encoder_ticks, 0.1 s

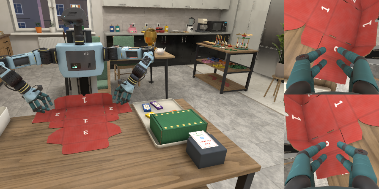R joints 85 63 -86 96 119 -74 50, 480 -202 873, -5 57 -82, 92 -30 -26, 25, tips 18 -21 131, 19 21 131, -19 20 131, -19 -21 131. L joints 102 62 -108 96 128 -67 46, 482 199 873, -5 -57 -82, -92 -30 26, 26, tips 19 21 131, 19 -21 131, -19 -20 131, -19 21 131. Torso joints 584. Base. Camera 1531 31 1371, -88 27 -40, 28 96 2
3012,2770,1065,3146,3401,1211,2621,25,18,-21,131,19,21,131,-19,20,131,-19,-21,131,3207,2751,818,3139,3502,1280,2574,26,19,21,131,19,-21,131,-19,-20,131,-19,21,131,584,0,0,2048

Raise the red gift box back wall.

3020,2724,1052,3074,3406,1201,2796,25,18,-21,131,19,21,131,-19,21,131,-19,-21,131,3202,2704,806,3067,3525,1277,2744,26,19,21,131,19,-21,131,-19,-21,131,-19,22,131,584,0,0,2048
